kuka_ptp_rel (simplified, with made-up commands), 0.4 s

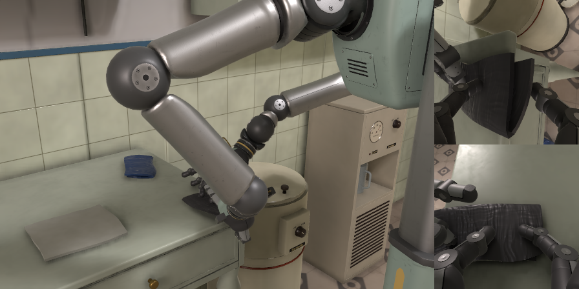R joints 54 -9 -99 68 -32 0 136, 332 345 873, -21 74 -64, 96 28 1, 28, tips 0 -24 145, 23 103 129, 0 22 146, -23 103 129. L joints -21 77 -81 122 59 -10 62, 230 320 848, 73 -20 -65, -68 -20 -71, 56, tips 0 37 145, 23 -102 129, 0 -37 147, -23 -101 130. Torso joints 846. Camera -634 701 1393, 87 -34 -34, -37 -93 0

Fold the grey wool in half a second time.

R: GRIP(29.6)
L: PTP_REL {A1 -1.00, A2 0.32, A3 -0.53, A4 1.13, A5 1.37, A6 0.43, A7 -1.17}
L: GRIP(42.4)
L: SET_thumb({thumb_x 0.0, thumb_y -5.4, thumb_z 0.1})
L: SET_middle({middle_x 0.0, middle_y 3.5, middle_z -0.8})
